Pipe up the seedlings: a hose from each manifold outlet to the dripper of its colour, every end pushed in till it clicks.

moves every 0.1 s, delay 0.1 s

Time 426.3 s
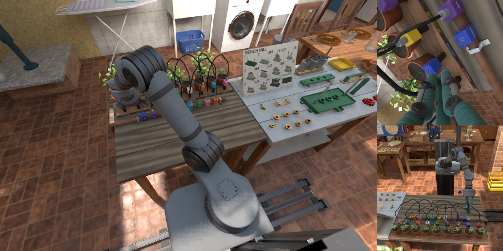C554 R422657415483581556540557428010e470561345 E483554

R492501533
R495501521
R498501510
hold
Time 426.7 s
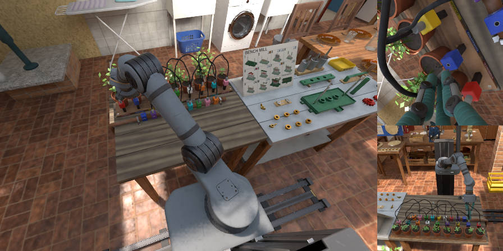C554 R419657426482581556540558429010e468567350 E483554

hold
hold
hold
R500500500
hold
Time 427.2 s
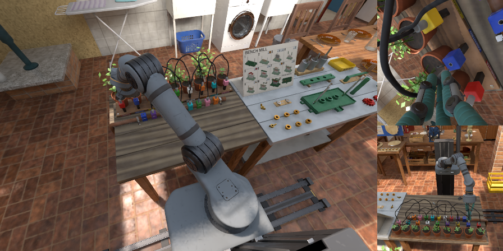C554 R419657427482581556540558429010e468567350 E483554

hold
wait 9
R501505500502500498500
R502510500503500496500
R500510500
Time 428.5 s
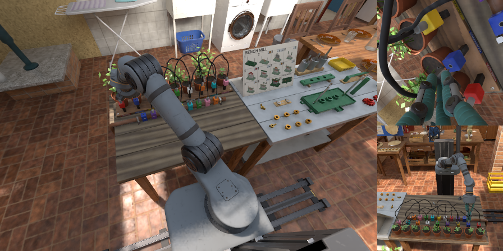C554 R419659427485580558542559431010e467568350 E483554

R498506501
R499505501
R500505500
R500505500
